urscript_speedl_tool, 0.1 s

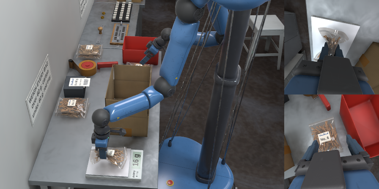R 41 1197 1771, -55 82 15, 26 -1 97, 94. L -146 1225 1040, 0 100 0, 7 0 100, 23. Base. Camera 2112, 1 64 77, 100 -2 0

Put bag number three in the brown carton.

speedl(in_tool([0.000, 0.000, 0.000, 0.00, 0.00, 0.00]), a=5) # right
rq_move(0) # right
speedl(in_tool([0.003, -0.002, -0.165, 0.00, 0.00, 0.00]), a=5) # left
rq_move(197) # left
set_base([0.000, 0.000, 0.00])
